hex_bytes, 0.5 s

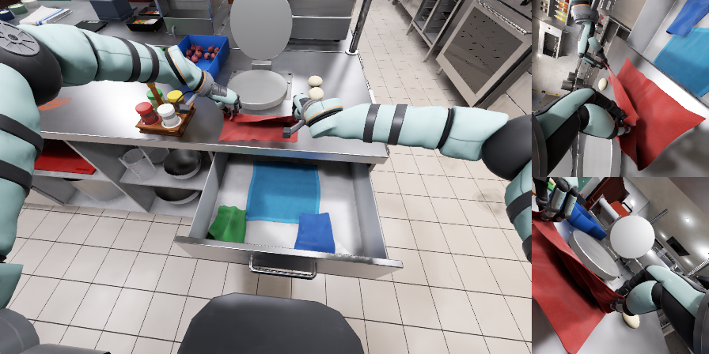R 85 402 501, -6 91 42, -14 -42 90, 0, tips 12 35 105, 18 41 105, 2 38 106. L -112 409 529, 2 95 32, -100 4 -3, 0, tips 12 -35 105, 18 -45 105, 4 -43 105. Base. Head 6 46. Camera 1325, -1 82 57, 100 2 0

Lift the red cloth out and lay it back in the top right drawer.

86767B8A3800800800FFF80080080080080080080080080096F8468977F293489DFFF800800800800800800800800800800800800800800
